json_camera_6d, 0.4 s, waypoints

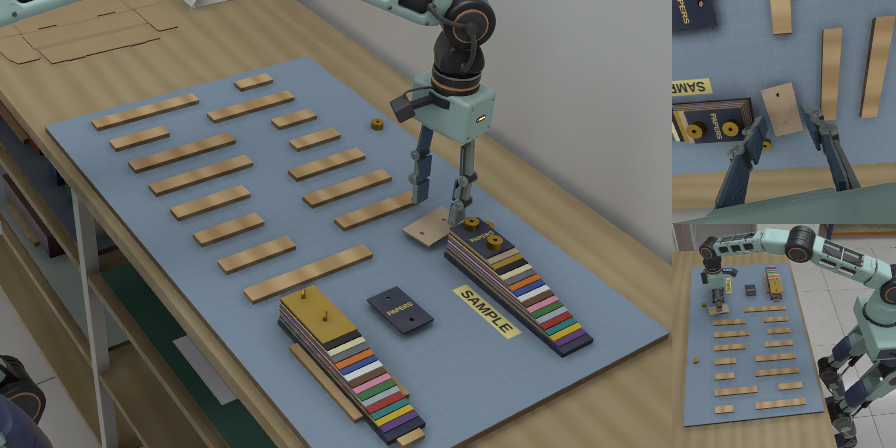R 144 -35 1441, -5 80 60, -71 -45 54, 55. Base. Camera 894, 5 -80 -60
{"arm": {"position": [0.144, -0.035, 1.441], "rotation": [-0.702, 0.395, -0.592, -0.710, -0.451, 0.541], "gripper": 0.055}, "base": [0.000, 0.000, 0.000]}

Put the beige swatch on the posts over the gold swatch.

{"arm": {"position": [0.143, -0.011, 1.458], "rotation": [-0.702, 0.395, -0.592, -0.710, -0.452, 0.540], "gripper": 0.055}, "base": [0.000, 0.000, 0.000]}
